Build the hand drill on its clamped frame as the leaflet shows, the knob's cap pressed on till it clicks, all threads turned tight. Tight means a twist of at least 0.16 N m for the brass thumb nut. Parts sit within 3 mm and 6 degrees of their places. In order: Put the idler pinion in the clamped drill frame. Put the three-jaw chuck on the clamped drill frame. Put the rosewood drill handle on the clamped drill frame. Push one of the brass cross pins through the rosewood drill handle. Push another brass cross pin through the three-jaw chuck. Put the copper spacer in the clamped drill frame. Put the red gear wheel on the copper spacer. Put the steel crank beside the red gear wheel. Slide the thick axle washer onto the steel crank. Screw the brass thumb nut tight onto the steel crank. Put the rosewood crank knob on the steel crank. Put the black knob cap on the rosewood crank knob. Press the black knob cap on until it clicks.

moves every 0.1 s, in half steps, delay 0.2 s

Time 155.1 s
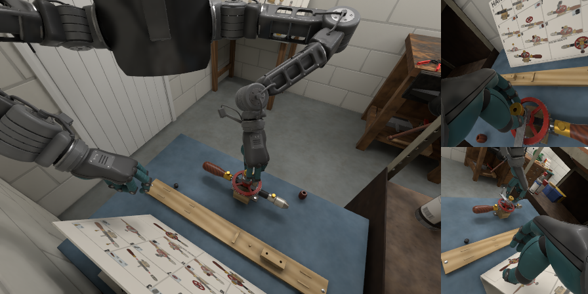C547 R448604311500600499600500506042t515518624i523576625m506576625r490540566e352519346 L524621336501600500491500600020t515470624i524434625m505436625r490458556e590545416

L501500501500564500500
L501500501500560500500
L501500501501560501500
L501500501501560501500
L501500501500560500500t501481494i498513496r500499500e496516484
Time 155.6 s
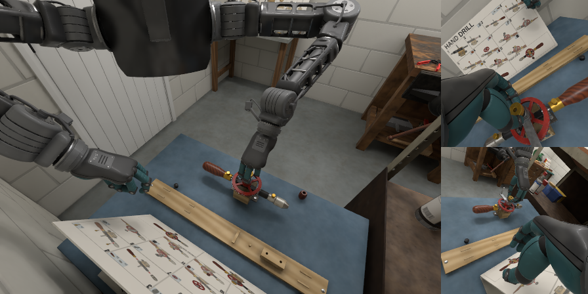C547 R448603311500600499600500506042t515518624i524576625m506576625r490540566e352519346 L525621336500600499558500582020t515470624i524434625m505436625r490458556e591541422

L501500501501562499500
L503500500501570499500
L503500500500580500500
L503500500500592500500
L503500500501602499500e468512418
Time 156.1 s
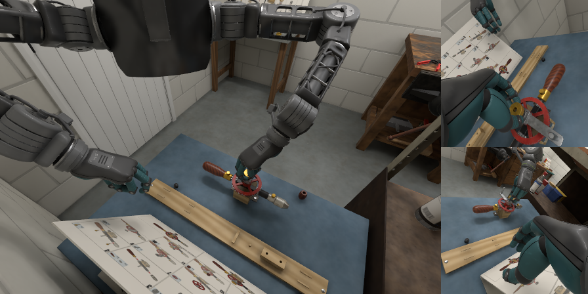C547 R448603311500600499600500506042t515518624i524576625m506576625r490540566e352519346 L525621335500600499593501536020t515470624i524434625m505436625r490457556e589546415

L501500499501610499500
L501500499501614499500e448502406
L501500499501614499500
L501500499500612497500e441496419
L500500500499612499500
